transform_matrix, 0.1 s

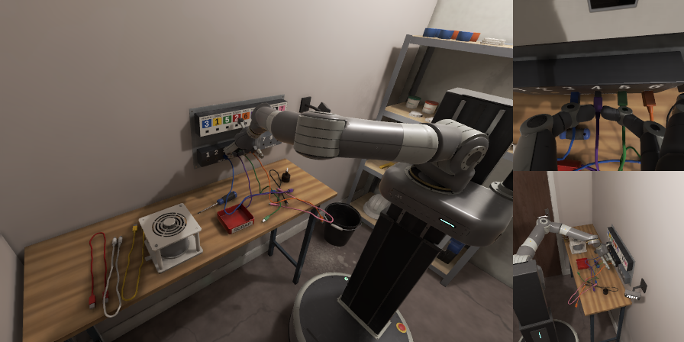R 277 -681 994, 8 -54 -84, -99 7 -13, 8, tips 0 -17 158, 30 126 155, 0 14 160, -30 126 156. Base. Camera 845 128 1562, -55 -63 -55, -78 62 7
matrix: -0.129 -0.989 0.076 0.277 -0.838 0.067 -0.541 -0.681 0.530 -0.133 -0.838 0.994; gripper: 0.008; thumb: 0.000 -0.017 0.158; index: 0.030 0.126 0.155; middle: 0.000 0.014 0.160; ring: -0.030 0.126 0.156
base: 0.000 0.000 0.000

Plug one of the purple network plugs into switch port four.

matrix: -0.131 -0.987 0.092 0.278 -0.839 0.060 -0.541 -0.689 0.529 -0.148 -0.836 0.989; gripper: 0.000; thumb: 0.000 0.002 0.146; index: 0.030 0.126 0.156; middle: 0.000 -0.017 0.139
